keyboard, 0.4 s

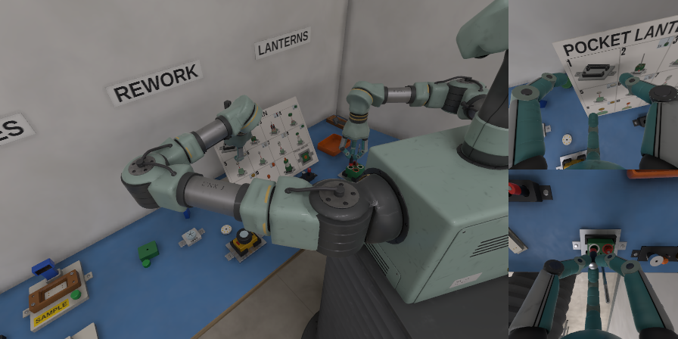R 318 607 799, 1 100 -1, 99 -1 14, 9, tips 0 -12 146, 11 6 146, -11 7 146. L -124 473 741, -29 74 60, 66 -30 69, 87, tips 0 52 147, 45 -25 147, -45 -26 147. Base. Camera 717, -6 63 78, 100 10 0

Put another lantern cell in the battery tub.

R> d1 f7 w1 x9
